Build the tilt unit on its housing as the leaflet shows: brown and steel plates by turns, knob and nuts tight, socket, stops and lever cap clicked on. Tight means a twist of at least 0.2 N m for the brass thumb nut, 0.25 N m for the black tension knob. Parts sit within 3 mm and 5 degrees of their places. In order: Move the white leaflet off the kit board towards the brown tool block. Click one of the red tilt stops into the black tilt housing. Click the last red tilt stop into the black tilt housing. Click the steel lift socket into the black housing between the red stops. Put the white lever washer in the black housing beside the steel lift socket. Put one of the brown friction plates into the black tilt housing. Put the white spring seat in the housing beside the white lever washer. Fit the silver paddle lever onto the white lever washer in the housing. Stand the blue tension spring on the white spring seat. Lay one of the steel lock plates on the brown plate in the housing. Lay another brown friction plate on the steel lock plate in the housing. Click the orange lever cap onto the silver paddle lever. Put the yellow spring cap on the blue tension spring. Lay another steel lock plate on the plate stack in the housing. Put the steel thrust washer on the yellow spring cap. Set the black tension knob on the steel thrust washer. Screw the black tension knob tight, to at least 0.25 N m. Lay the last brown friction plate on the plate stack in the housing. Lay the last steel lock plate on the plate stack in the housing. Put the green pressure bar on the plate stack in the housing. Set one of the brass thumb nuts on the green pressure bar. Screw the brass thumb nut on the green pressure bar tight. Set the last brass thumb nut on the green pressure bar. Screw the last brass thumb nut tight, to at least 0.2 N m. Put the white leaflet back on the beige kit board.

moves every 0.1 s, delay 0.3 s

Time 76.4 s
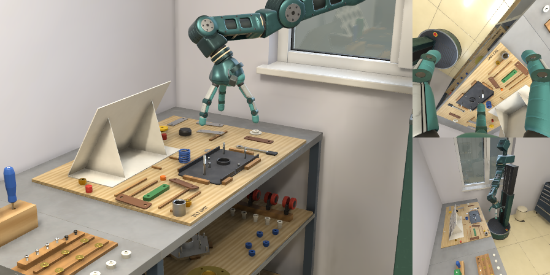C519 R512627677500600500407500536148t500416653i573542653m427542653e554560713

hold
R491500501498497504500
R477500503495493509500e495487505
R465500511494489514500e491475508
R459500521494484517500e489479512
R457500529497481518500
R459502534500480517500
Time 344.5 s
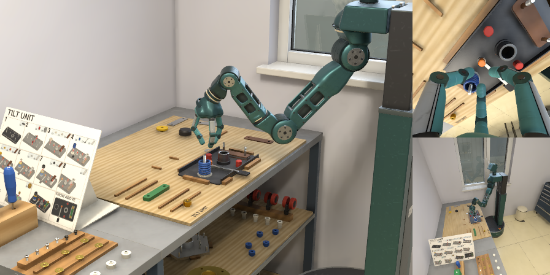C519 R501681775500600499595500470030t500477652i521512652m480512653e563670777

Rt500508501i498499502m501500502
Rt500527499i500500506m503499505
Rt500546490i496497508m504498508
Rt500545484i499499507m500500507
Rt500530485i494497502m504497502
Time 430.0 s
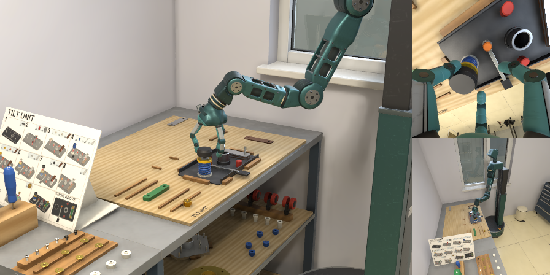C519 R506683765500600500600500498074t500450653i537522653m462522652e587640778

R512500472t500506499
R501500470t500499500
R491501473t500495501
R482501481t500493501
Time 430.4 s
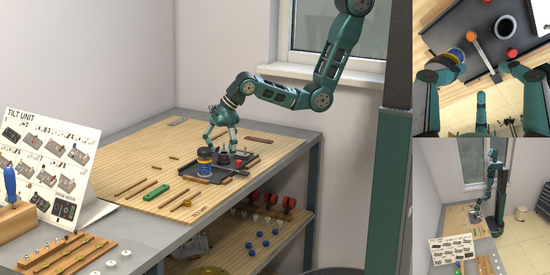C519 R515683758500600500600500497065t500464651i537522653m462522652e593642777

R476501489t500492501
R473501500t500490502
R474501509t500489502
R480501520t500491501
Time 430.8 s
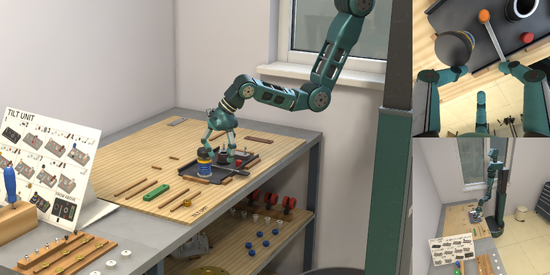C519 R508684750500600500600500499066t500462651i537522653m462522652e587639773

R487501527
R498500528
R508499524t500502500
R517500517t500504500
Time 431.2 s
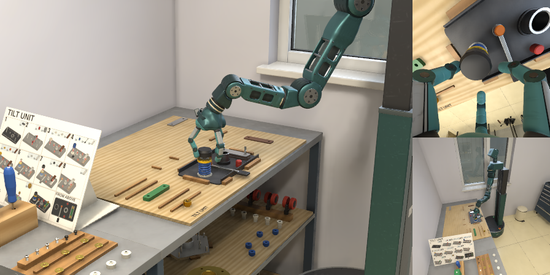C519 R501684758501600500600499498074t500451653i537522653m462522652e581637774

R522501511t500505500
R525501501t500507500
R525501491t500509499
R521501480t500510499
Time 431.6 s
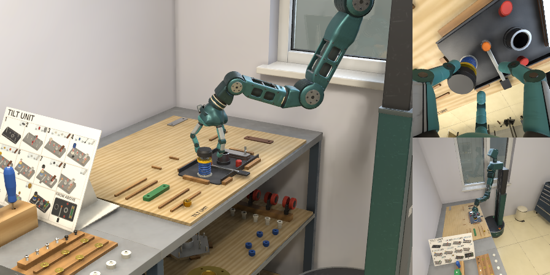C519 R507684765500600500600500497075t500450653i537522653m462522652e587640778

R513501471t500508499
R501500468t500502500
R490501471t500497501
R481501480t500495501
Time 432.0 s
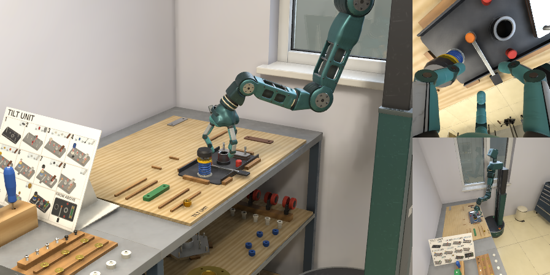C519 R515684760500600500600500496066t500463652i537522653m462522652e594642777

R476501489t500493501
R474500500t500491501
R473500510t500489501
R478500520t500490501
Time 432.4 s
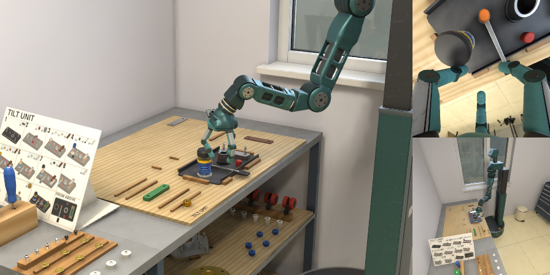C519 R509684750500600500600500498065t500463651i537522653m462522652e587639773

R487501528
R499500528
R508500525t500502500
R516500517t500503500
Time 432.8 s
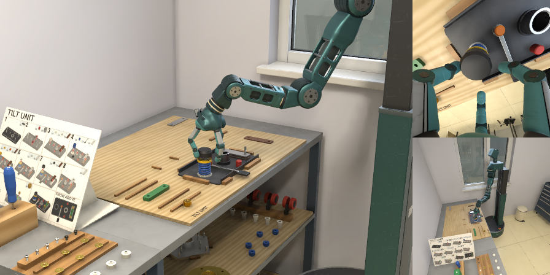C519 R501684756501600500600499499073t500451653i537522653m462522652e581637774

R521500510t500504500
R524500500t500506500
R525501491t500508500
R521501480t500510499
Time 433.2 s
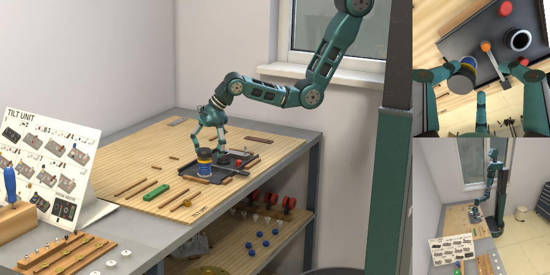C519 R506684765500600500600500498075t500449653i537522653m462522652e587640778

R513500471t500508499
R500500467t500502500
R490501471t500497501
R481501480t500495501
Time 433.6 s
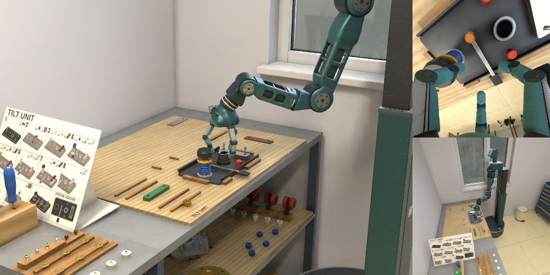C519 R515684758500600500600500497066t500463652i537522653m462522652e594642778

R476501490t500493501
R473500500t500491501
R473500510t500489501
R478500520t500490501
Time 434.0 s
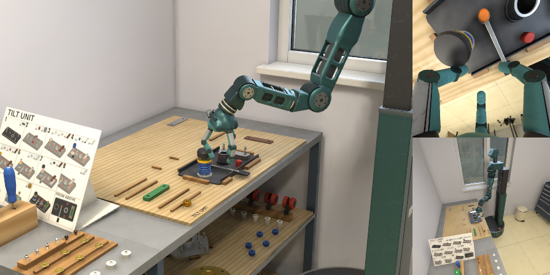C519 R510685750501600500600499498065t500465651i537522653m462522652e588640773

R485500526t500494501
R487500518
R486499507t500502500
R490499499t500504500
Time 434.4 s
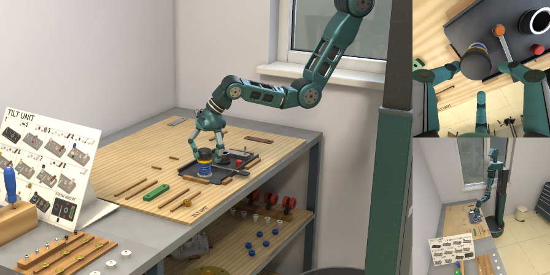C519 R501685756501600500600499499073t500451653i537522653m462522652e581637774

hold
Rt500503500
hold
hold
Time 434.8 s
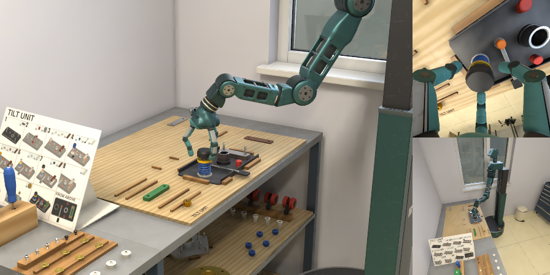C519 R497685758501600500600499498071t500455653i537522653m462522652e578635774

R507499500500499501500
R513499501
R514500509
R513500518
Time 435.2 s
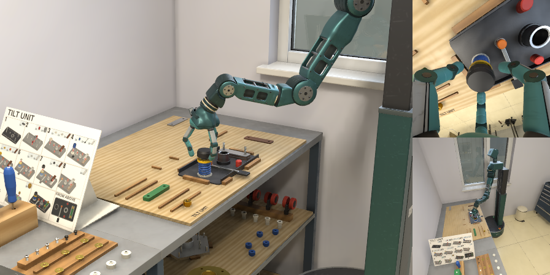C519 R499684758500600500600500499070t500456653i537522653m462522652e579636775

R518501519t500503499
R523501514t500506499
R527501502t500508499
R527501491t500510498
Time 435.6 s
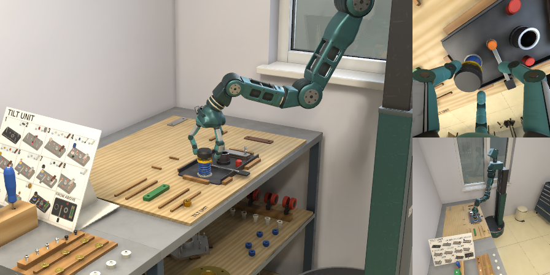C519 R505684764499600500600501499074t500450653i537522653m462522652e585639778

R521501480t500510498
R512500471
R500500470
R491501473t500497501
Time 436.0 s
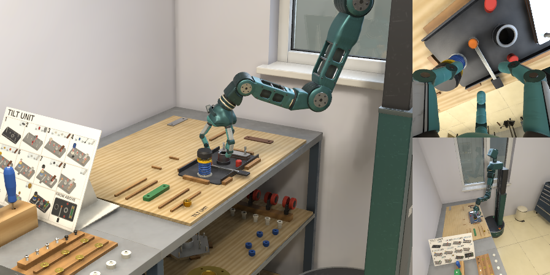C519 R514684761499600500600501497066t500463651i537522653m462522653e593642778

R482501481t500495502
R476500489t500493502
R471500497t500490502
R469501505t500488502
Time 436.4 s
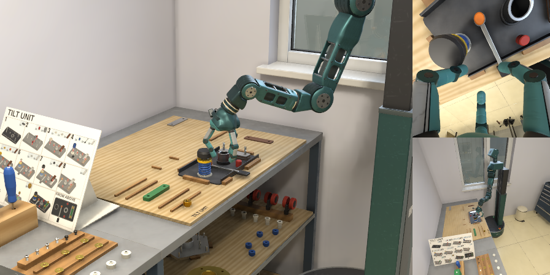C519 R512685752500600500600500499064t500466650i537522653m462522653e590641774

R473500518t500490502
R482500526t500494501
R489499518t500501500
R493499506t500503499
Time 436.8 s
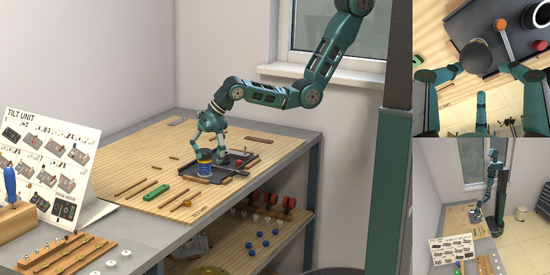C519 R500685755500600500600500499072t500453653i537522653m462522653e581636773

R496498499500496501500t500504499
R498498499500493501500
R499499500500495500500
R499499501500498500500
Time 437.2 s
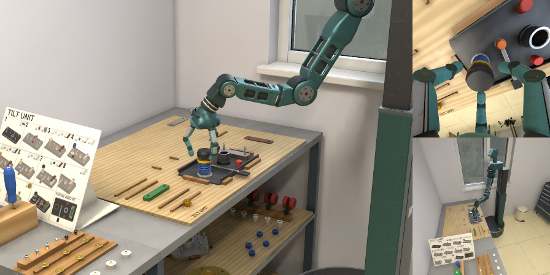C519 R497684758500600500600500501071t500456652i537522653m462522653e578635775

hold
hold
hold
hold
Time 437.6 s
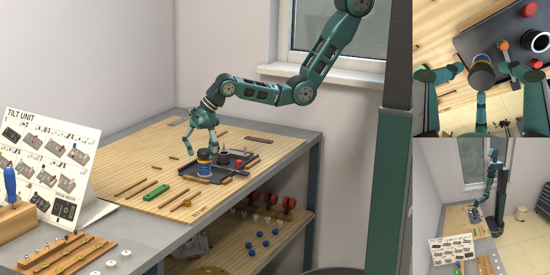C519 R497684758499600500600501506070t500457652i537522653m462522653e578635775

R501501500
hold
hold
hold
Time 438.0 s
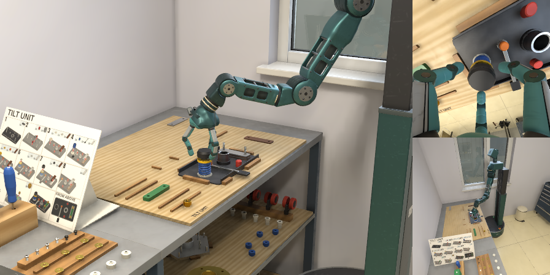C519 R497684758499600500600501506070t500457652i537522653m462522653e578635775

Rt500505500i496497500m504497500
hold
Rt500505500i495497500m504497500
Rt500505500i495497500m505497500
Rt500505500i495497500
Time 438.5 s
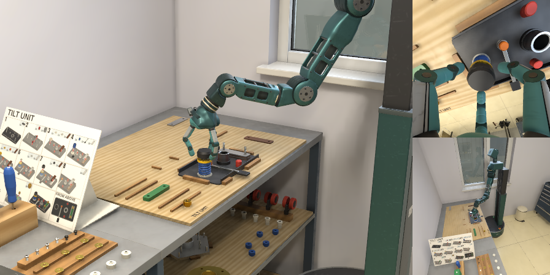C519 R497684758499600500600501506062t500461652i534520653m466520653e579635775

Rt500505500i495497500m505497500
Rt500505500i495497500m504497500
Rt500505500i499500500m504497500
Rt500501500i499499500m501500500
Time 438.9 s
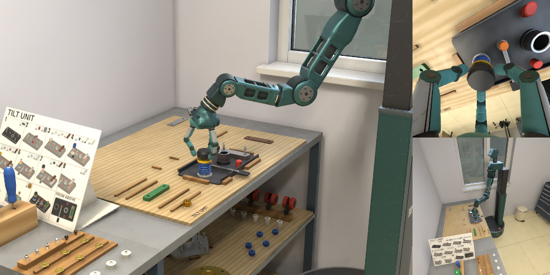C519 R497684758499600500600501506050t500467652i529517653m471517653e579635775

Rt500508497i489493496m510494496
Rt500516494i478488490m520489491
Rt500521491i472484486m526485487
hold
Ri474485487
hold
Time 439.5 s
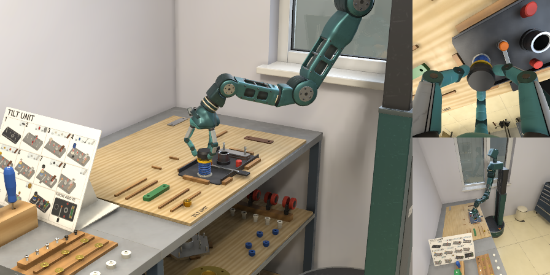C519 R497684758499600500600501506045t500469652i527516652m473515652e579635775

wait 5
R501499500500517500500
R501499500500534499500
R501499500500541500500
R501499500500542500500
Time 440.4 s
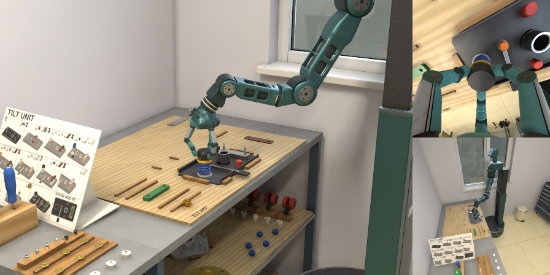C519 R497684758500600500599500490045t500469652i527515652m473515652e578635774

R501499500501542500500
R501499500501539500500
R500499500501525500500
hold
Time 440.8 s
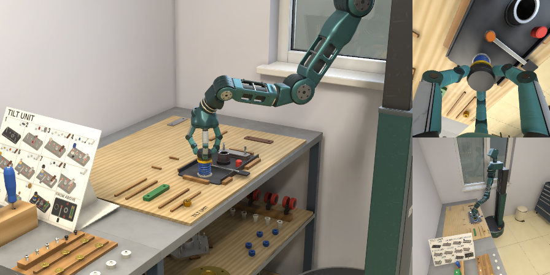C519 R497684758500600500576501435045t500469652i527515652m473515652e574631769

R501498500
hold
hold
R501499500499517500500
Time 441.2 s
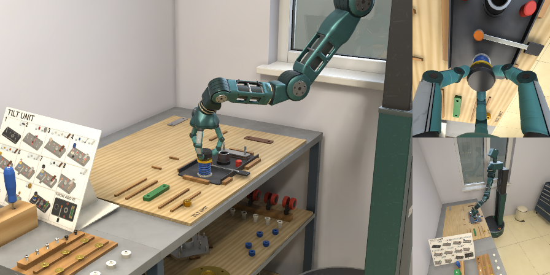C519 R497684758500600501566501425045t500469652i527515652m473515652e571629767

R501499500499534500500
R501499500500541500500
R501499500501541499500
R500499500500542499500
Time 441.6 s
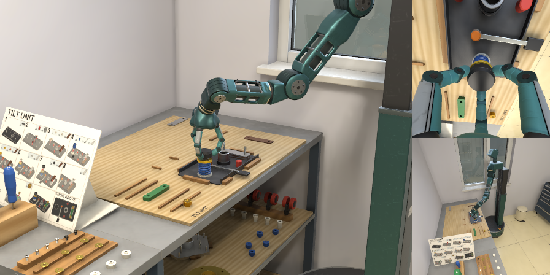C519 R497684758500600500547500412045t500469652i527515652m473515652e567626766

R501499500500540500500
R501498500500526500500
hold
hold
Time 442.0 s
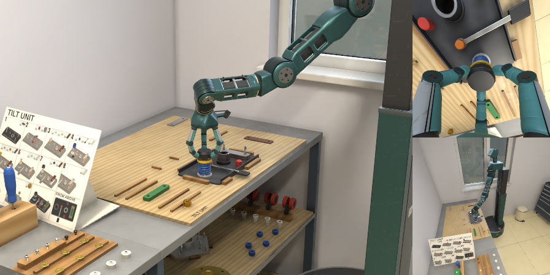C519 R497685758500600500490500400045t500469652i527515652m473515652e556613762

hold
Rt500510497i486492495m513492495
Rt500499500i500500501m501500500
R501499500500501500500i501500500m499500500
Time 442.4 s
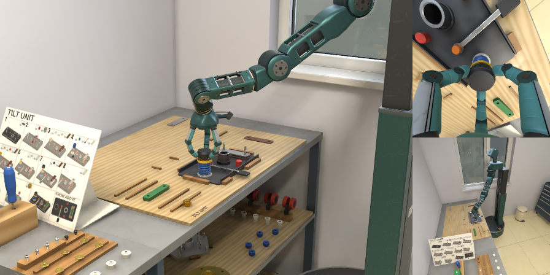C519 R497684758500600500483500401045t500469652i527516652m473515652e554611762

R501499500500498500500t500499500i501501500m499501500
R500500500500481500500t500499499i501501499m499501499
R500500500500463500500t500498500i502501500m499501500
R501500500500453501500t500498500i502501500m498501500
R501500500500451501500i502501500m498501500
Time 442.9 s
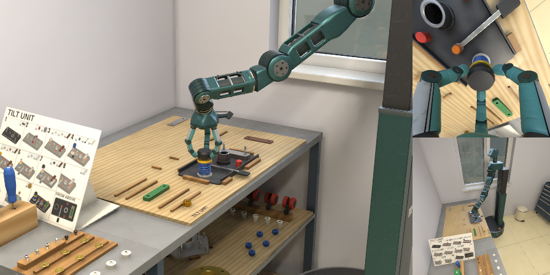C519 R497684758501600500493500400050t500466652i529517653m471517652e556614762

R501500500500450500500i502501500
R500500501500450500500t500499500m499501500
R500500501500450500500
R500500501500450501500
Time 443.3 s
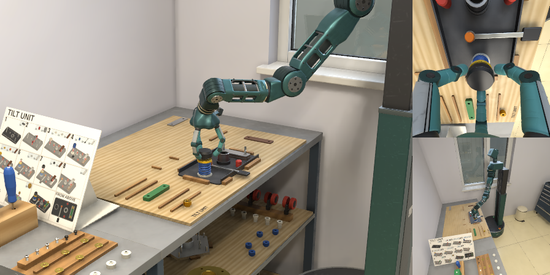C519 R497684757501600500560500420055t500464652i531518653m469518652e569627766

R500500501500451501500
R500500501500454500500
R500500501500470500500
hold
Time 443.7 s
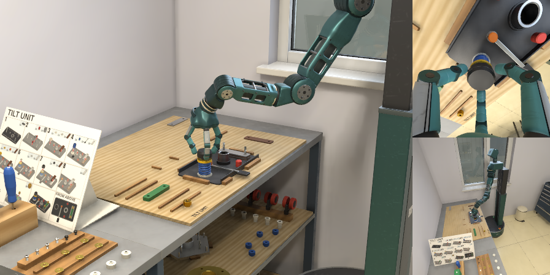C519 R497684758500600501598500479056t500464652i532518653m469518652e577634773

hold
R500500500
hold
hold
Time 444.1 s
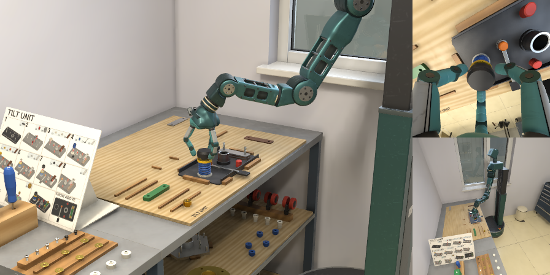C519 R497684758500600501600500506056t500463652i532518653m469518652e578635775

hold
hold
R500501500
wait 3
Rt500504501i495497500m504498501
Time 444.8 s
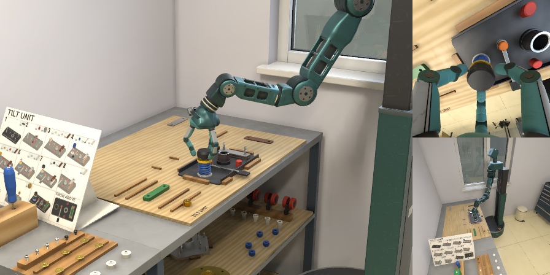C519 R497684758500600501600500506056t500463652i532518653m469518652e578635775

hold
Rt500505500i495497500m504498500
Rt500506500i495497500m505497500
Rt500501500i499500500m505497500
Rt500505498i493496497m506496497
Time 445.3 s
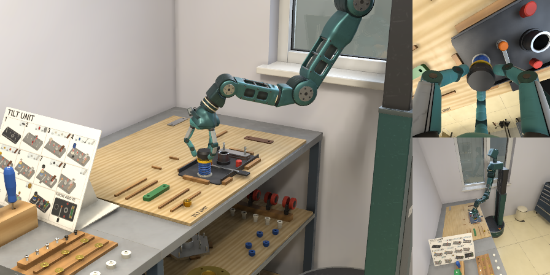C519 R497684758500600501600500506047t500468653i528516653m472516653e578635775

Rt500513495i483490493m516491493
Rt500521491i475485487m524486487
Rt500522491i473484486m526485487
hold
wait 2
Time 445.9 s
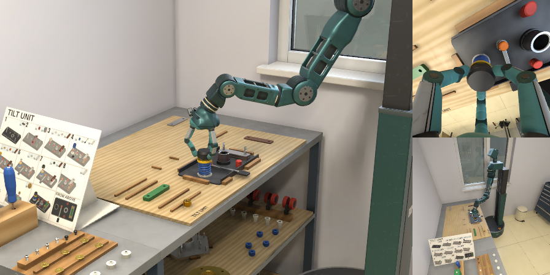C519 R497685758500600501600500506044t500469652i526515652m474515652e578635775

hold
R500498500
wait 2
R500498500500512500500
R500498500500525500500
R500498500500531501500
R500498500500530501500
R500498500500520500500
R500498500500510500500
